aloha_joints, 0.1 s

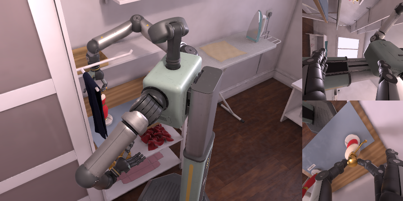R joints 112 14 -115 86 -73 22 136, 572 -73 1024, 0 -1 -100, 91 41 0, 21, tips 0 -21 145, 23 86 142, 0 18 146, -23 78 145. L joints 40 57 -114 91 0 81 -155, 195 140 865, -32 -90 30, 19 26 95, 126, tips 0 76 145, 23 -74 147, 0 -74 147, -23 -74 147. Torso joints 767. Base. Camera -319 948 2004, 35 -69 -63, -90 -44 -2
[0.692, 0.989, -1.987, 1.596, -0.004, 1.407, -2.714, 1.00, 0.000, 0.076, 0.145, 0.023, -0.074, 0.147, 0.000, -0.074, 0.147, -0.023, -0.074, 0.147, 1.949, 0.252, -2.000, 1.502, -1.269, 0.383, 2.379, 0.17, 0.000, -0.021, 0.145, 0.023, 0.086, 0.142, 0.000, 0.018, 0.146, -0.023, 0.078, 0.145, 0.767, 0.000, 0.000, 0.000]

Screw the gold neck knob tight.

[0.693, 0.990, -1.987, 1.598, -0.005, 1.407, -2.713, 1.00, 0.000, 0.076, 0.145, 0.023, -0.074, 0.147, 0.000, -0.074, 0.147, -0.023, -0.074, 0.147, 1.951, 0.258, -2.002, 1.508, -1.262, 0.381, 2.808, 0.05, 0.000, -0.011, 0.141, 0.023, 0.082, 0.144, 0.000, 0.005, 0.141, -0.023, 0.078, 0.145, 0.766, 0.000, 0.000, 0.000]
